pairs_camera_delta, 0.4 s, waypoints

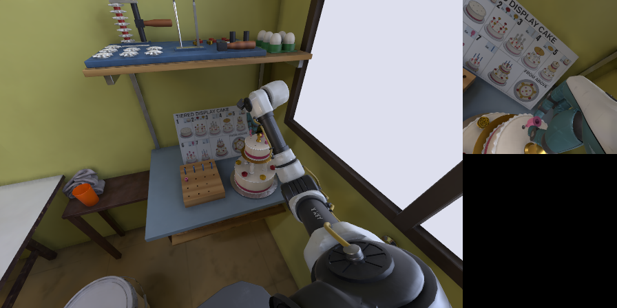R 88 -102 733, 0 75 66, -30 -63 72, 3, tips 15 34 124, 16 59 125, 7 45 63, -10 43 56, -22 41 51. Base. Head -32 40. Camera 699, 0 -76 -65

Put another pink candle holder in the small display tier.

position x=+0 y=+8 z=+6 rotation rx=+0.9 ry=+0.0 rz=+0.0 grip=-3 thumb thumb_x=+2 thumb_y=+10 thumb_z=-3 index index_x=+1 index_y=-9 index_z=-3 middle middle_x=+0 middle_y=+0 middle_z=+0 ring ring_x=+0 ring_y=+0 ring_z=+0 little little_x=+0 little_y=+0 little_z=+0
